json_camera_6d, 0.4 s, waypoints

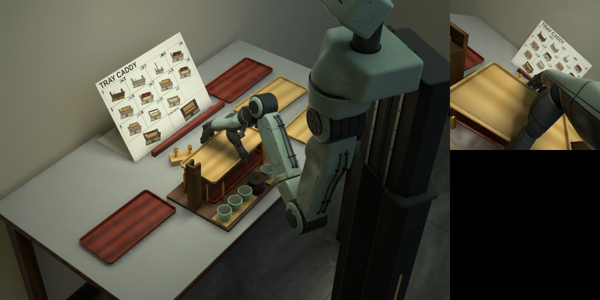R -5 -1 2160, -3 75 66, -80 -42 43, 115, tips 20 -25 141, 28 133 145, 5 132 146, -16 132 143. Base. Camera 1524, 0 -76 -65
{"arm": {"position": [-0.005, -0.001, 2.160], "rotation": [-0.596, 0.518, -0.613, -0.802, -0.417, 0.428], "gripper": 0.115, "thumb": [0.020, -0.025, 0.141], "index": [0.028, 0.133, 0.145], "middle": [0.005, 0.132, 0.146], "ring": [-0.016, 0.132, 0.143]}, "base": [0.000, 0.000, 0.000]}

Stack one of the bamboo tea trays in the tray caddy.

{"arm": {"position": [-0.006, 0.024, 2.182], "rotation": [-0.592, 0.517, -0.618, -0.805, -0.419, 0.420], "gripper": 0.115, "thumb": [0.015, -0.013, 0.144], "index": [0.027, 0.117, 0.150], "middle": [0.006, 0.124, 0.147], "ring": [-0.016, 0.120, 0.146]}, "base": [0.000, 0.000, 0.000]}
